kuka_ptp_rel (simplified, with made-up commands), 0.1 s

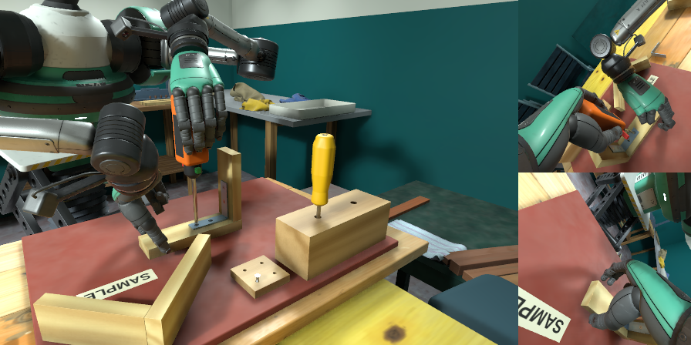R joints 84 45 -84 91 -60 85 53, 443 -101 36, 11 35 -93, -95 31 0, 62, tips 15 8 125, 24 85 126, 6 85 125, -10 40 66, -21 39 59. L joints 92 31 -73 115 63 -78 41, 469 -35 183, 1 3 -100, -77 64 1, 32, tips 29 -27 123, 19 -77 125, 3 -70 125, -12 -68 122, -28 -71 109. Torso joints 194. Base. Camera 862 -392 312, -55 76 -33, 81 59 0

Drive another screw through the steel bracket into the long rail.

L: PTP_REL {A1 -0.09, A2 0.04, A3 -0.06, A4 0.02, A5 -0.10, A6 0.08, A7 0.00}
L: GRIP(16.8)
